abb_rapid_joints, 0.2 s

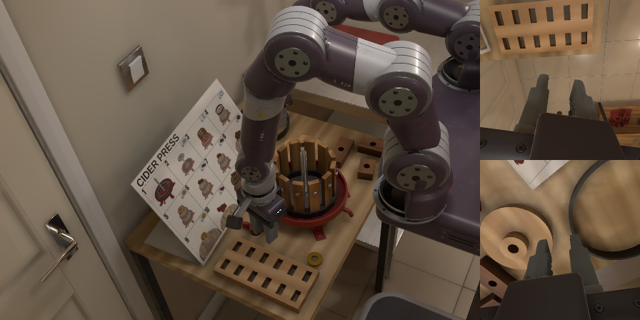R joints 0 78 8 59 1 35 -66, 558 -188 101, -1 1 -100, 91 -42 -2, 25. L joints 19 15 41 112 0 12 -124, 330 279 253, 0 0 -100, -97 26 0, 28. Torso joints 917. Base. Camera -87 859 1219, 43 -55 -72, -85 -51 -12
T_ROB_R: MoveAbsJ [0.1,78.2,7.7,59.5,0.7,35.3,-65.9], vmax, fine, tool0;
T_ROB_R: g_MoveTo 24.6;
T_ROB_L: MoveAbsJ [18.6,14.7,40.7,112.5,0.4,12.0,-124.1], vmax, fine, tool0;
T_ROB_L: g_MoveTo 27.7;
Set_torso [916.5];
Set_base [0.0,0.0,0.0];

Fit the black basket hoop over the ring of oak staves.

T_ROB_R: MoveAbsJ [1.1,87.5,5.0,50.2,0.2,37.2,-66.5], vmax, fine, tool0;
T_ROB_L: MoveAbsJ [18.6,14.7,40.7,112.5,0.3,12.0,-124.0], vmax, fine, tool0;
Set_base [-0.1,0.0,0.0];
